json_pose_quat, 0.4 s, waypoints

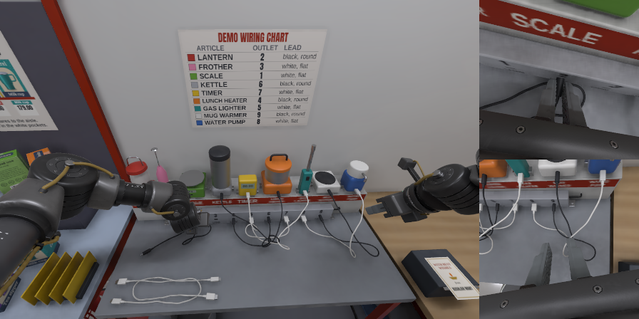R 495 -407 248, 50 12 -86, 24 -97 0, 23. L 635 133 42, 55 0 -83, -1 -100 0, 11. Base. Head -3 36. Camera 133 -5 696, 81 -4 -58, -5 -100 0
{"right": {"position": [0.495, -0.407, 0.248], "rotation": [0.032, -0.956, -0.116, -0.266], "gripper": 0.023}, "left": {"position": [0.635, 0.133, 0.042], "rotation": [0.001, 0.957, -0.005, 0.289], "gripper": 0.011}, "base": [0.000, 0.000, 0.000], "head": [-0.052, 0.628]}

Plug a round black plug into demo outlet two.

{"right": {"position": [0.498, -0.407, 0.247], "rotation": [0.032, -0.957, -0.116, -0.265]}, "left": {"gripper": 0.022}}
